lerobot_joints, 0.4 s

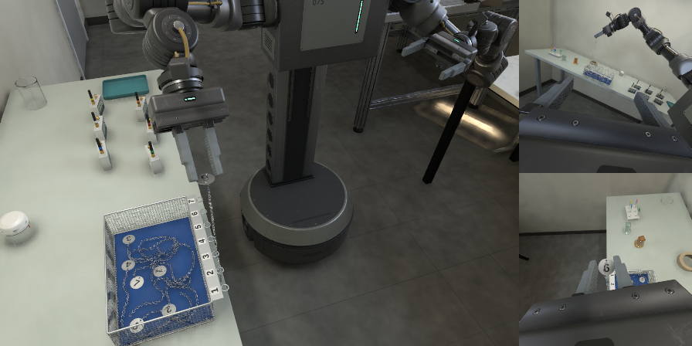R joints 117 57 -94 75 -66 -3 -83, 698 -504 1151, 73 4 -68, 16 -98 11, 29. L joints 38 42 -12 140 -54 3 -85, 425 104 1106, 26 -96 -7, -96 -27 10, 110. Torso joints 669. Camera 1110 -549 1534, -69 22 -69, 30 95 0
{"right_j1.pos": 116.8, "right_j2.pos": 57.3, "right_j3.pos": -94.0, "right_j4.pos": 75.3, "right_j5.pos": -65.9, "right_j6.pos": -3.1, "right_j7.pos": -83.5, "right_grip.pos": 26, "left_j1.pos": 38.0, "left_j2.pos": 42.1, "left_j3.pos": -11.7, "left_j4.pos": 139.8, "left_j5.pos": -54.0, "left_j6.pos": 3.3, "left_j7.pos": -84.6, "left_grip.pos": 100, "t1.pos": 668.5}

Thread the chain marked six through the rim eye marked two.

{"right_j1.pos": 113.4, "right_j2.pos": 58.8, "right_j3.pos": -93.9, "right_j4.pos": 78.5, "right_j5.pos": -63.0, "right_j6.pos": -5.0, "right_j7.pos": -82.4, "right_grip.pos": 23, "left_j1.pos": 38.0, "left_j2.pos": 42.2, "left_j3.pos": -11.6, "left_j4.pos": 139.8, "left_j5.pos": -54.0, "left_j6.pos": 3.3, "left_j7.pos": -84.6, "left_grip.pos": 100, "t1.pos": 668.5}
